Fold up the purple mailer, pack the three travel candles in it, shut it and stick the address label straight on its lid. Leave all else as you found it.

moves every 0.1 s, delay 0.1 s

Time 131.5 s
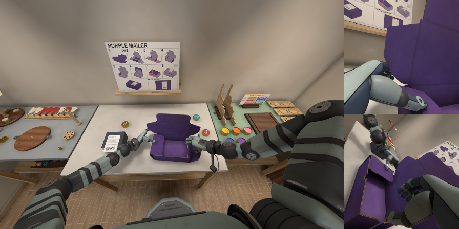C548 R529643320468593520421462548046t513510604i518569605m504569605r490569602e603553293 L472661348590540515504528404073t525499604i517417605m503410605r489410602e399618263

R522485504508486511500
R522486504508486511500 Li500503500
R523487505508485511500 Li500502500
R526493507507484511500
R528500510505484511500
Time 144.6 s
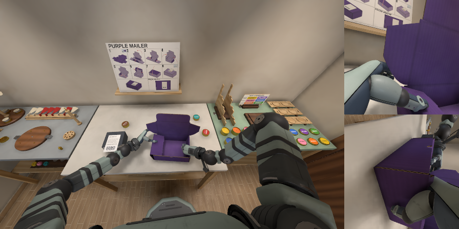C548 R526674332506578562401498512011t510527603i518551604m504551604r490550601e585579310 L473661348591540515504528404072t525500604i517420606m503410605r489410602e400618264

Rt505523490i500493497 Li499500500
Rt505523491m500497499r500498500
Rt505522491
R502512501 Li500499500
Rr500499500 Li501499500
Rt506524490
Ri499492497
Rm500496498r500500499 Li500499500
hold
Rr500499500
Rt506525489r500498500
Li500499499
Rr500499500
hold
Li501500500
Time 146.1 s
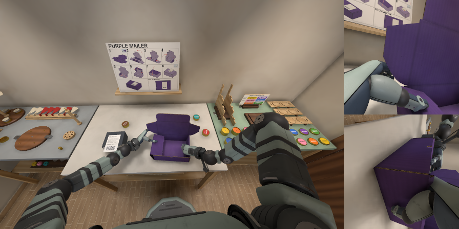C548 R526674332506578562401498512011t510527603i517551603m503551604r490550602e585579310 L473661348590540515504528404074t525500604i517417605m503410605r489410602e400618264

Rt507529486i500489496m501495498
Rt507531484i500488495m501494497 Li501501500
R502513501t507532484i500488495 Li500502501
R502514501
Li500502501
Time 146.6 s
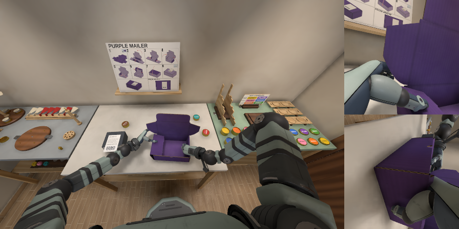C548 R526675332506578562401498512010t509528603i518549603m504550603r490550602e585579310 L473661348591540515504528404074t525500604i518417605m503410605r489410602e400618264

Li500502500
hold
hold
hold
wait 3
Rr500500499 Li499501500
